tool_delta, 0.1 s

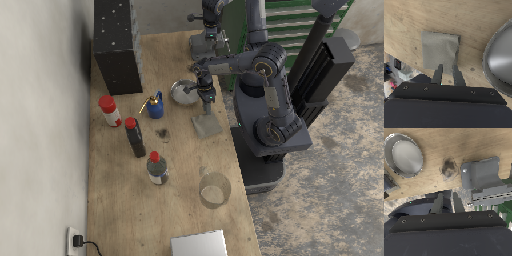R 100 957 958, 0 100 0, -4 0 100, 24. L 97 1101 682, 13 92 -37, -32 39 86, 24. Camera 1143, 2 88 47, 100 -2 0

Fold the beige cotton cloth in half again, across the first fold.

R500499500500500500500 L518491492482500500500
